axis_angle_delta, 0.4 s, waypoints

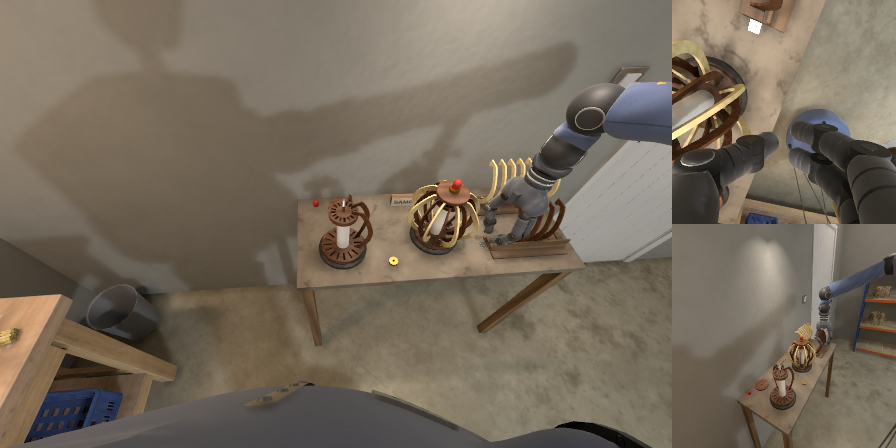R 640 -373 224, -13 14 -98, -87 -49 5, 10, tips 0 -17 176, 15 16 178, -15 15 178. Base. Head 8 53. Camera 130 2 868, 60 9 -80, 14 -99 -1

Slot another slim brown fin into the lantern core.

position: 2.3 -11.3 -0.9; rotation: -0.01 0.01 -1.00 24.1; gripper: 1.2; thumb: 0.0 -0.1 0.0; index: 0.0 0.1 0.0; middle: 0.0 0.1 0.0
base: 0.0 0.0 0.0
